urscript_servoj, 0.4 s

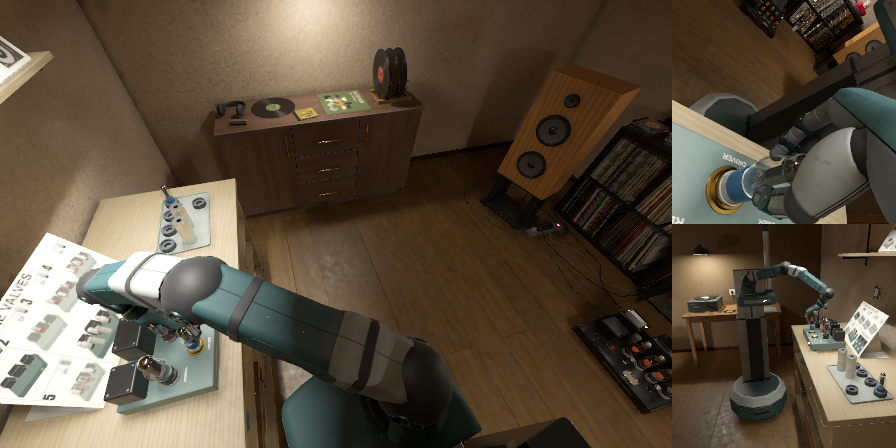R joints -49 68 55 95 165, 410 400 965, -14 7 -99, -48 -88 0, 27, tips 16 24 124, 21 66 126, 4 66 126. Torso joints 755. Base. Camera 12 143 1704, 61 -26 -75, -39 -92 0
servoj([-0.8624, 1.1783, 0.9657, 1.6622, 2.8806])
rq_move(182)
set_thumb([0.016, 0.024, 0.124])
set_index([0.021, 0.066, 0.126])
set_middle([0.004, 0.066, 0.126])
set_torso([0.755])
set_base([0.000, 0.000, 0.0000])

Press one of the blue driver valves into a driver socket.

servoj([-0.8640, 1.1995, 0.9509, 1.6583, 2.8811])
rq_move(221)
set_thumb([0.017, 0.048, 0.117])
set_index([0.021, 0.051, 0.120])
set_middle([0.004, 0.058, 0.122])
set_base([0.000, 0.000, 0.0002])
